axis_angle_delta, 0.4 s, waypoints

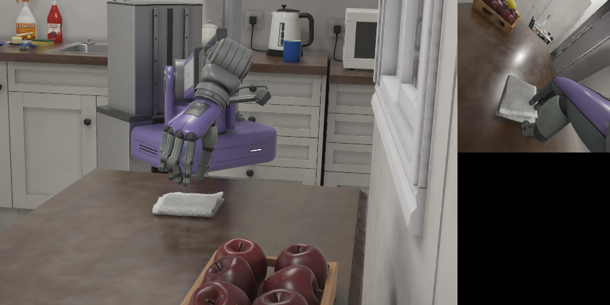R 581 -394 948, -4 -8 -100, 35 -93 6, 32, tips 15 20 122, 21 68 123, 4 66 123, -12 66 120, -28 77 107. Camera 1642 -1133 1299, -77 60 -23, 61 79 3

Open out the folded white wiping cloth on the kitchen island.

position: -0.2 -0.9 -0.2; rotation: -0.07 -0.04 1.00 9.4; gripper: 1.9; thumb: 0.0 0.9 0.0; index: 0.0 -0.5 0.0; middle: 0.0 -0.3 0.0; ring: 0.0 -0.3 0.0; little: 0.0 -0.8 0.0
